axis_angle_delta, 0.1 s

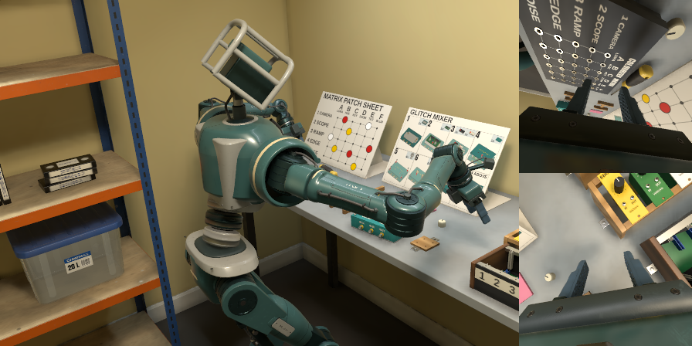R 551 -384 128, 46 -13 -88, -28 -96 0, 59. L 451 428 101, 14 -53 -83, 97 25 0, 46. Base. Camera -520 -1338 828, 38 85 -37, 90 -44 -9

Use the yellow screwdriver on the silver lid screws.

right position: 0.0 0.0 0.0
left position: 0.0 0.0 0.0
base: 0.6 3.0 -4.0
